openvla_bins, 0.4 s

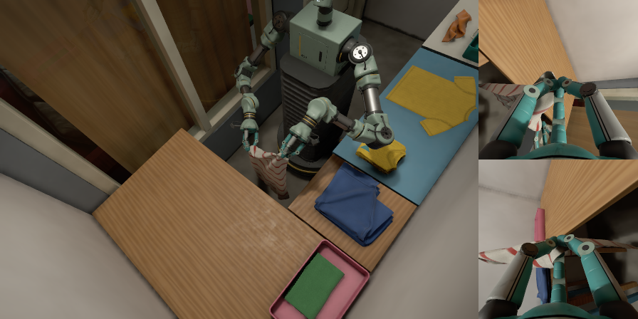R 49 -57 1499, -3 99 -15, 42 15 90, 0, tips 0 -6 148, 7 1 147, -7 7 149. L 188 -19 1215, -58 80 16, -36 -8 -93, 0, tips 0 7 148, 1 -3 146, -8 -3 149. Base. Camera 2204, -16 -45 -88

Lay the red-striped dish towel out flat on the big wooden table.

128 125 123 136 126 133 81 128 128 128 128 128 128 128 128 128 135 135 128 130 128 129 81 128 128 128 128 128 128 128 128 128 128 128 128
